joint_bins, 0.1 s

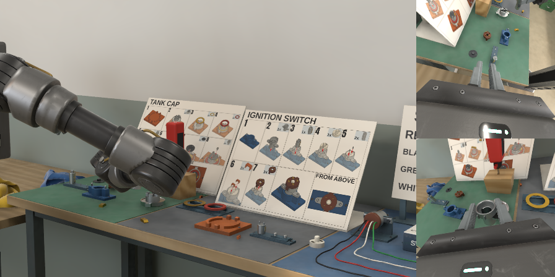R joints 46 54 -86 130 24 -47 -126, 527 -178 104, 84 42 -35, 44 -90 -3, 42. L joints 84 49 -81 72 -64 38 -142, 616 280 169, 8 -76 -64, -99 -10 0, 16. Torso joints 760. Base. Camera -707 -1482 491, 75 64 -16, 65 -76 1

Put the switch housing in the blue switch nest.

120 122 127 127 142 137 111 73 128 128 128 128 128 128 128 37 128 128 128 128
